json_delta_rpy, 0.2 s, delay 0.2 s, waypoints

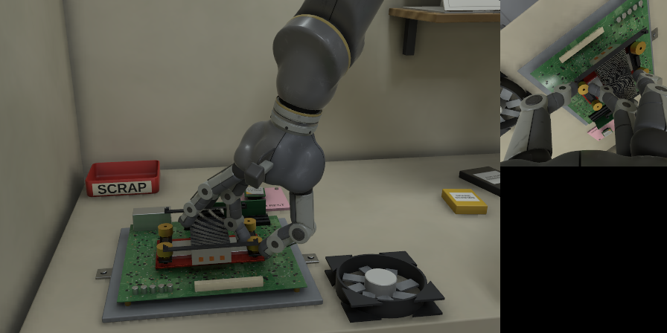R 540 156 61, 29 3 -96, 95 7 29, 15, tips 0 -21 174, 30 94 176, 0 17 177, -30 100 174. Base. Camera 202 707 398, 50 -80 -34, -85 -53 0

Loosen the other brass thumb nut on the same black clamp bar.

{"arm": {"position": {"x": -0.1, "y": 0.0, "z": 1.3}, "rotation": {"roll": -0.2, "pitch": 0.1, "yaw": -15.2}, "grip": 0.14, "thumb": {"thumb_x": 0.0, "thumb_y": -2.9, "thumb_z": 0.1}, "index": {"index_x": 0.0, "index_y": 1.5, "index_z": -0.4}, "middle": {"middle_x": 0.0, "middle_y": 2.9, "middle_z": 0.3}, "ring": {"ring_x": 0.0, "ring_y": 3.4, "ring_z": -2.1}}, "base": {"forward": 0.4, "left": 0.0, "turn_left": 0.0}}
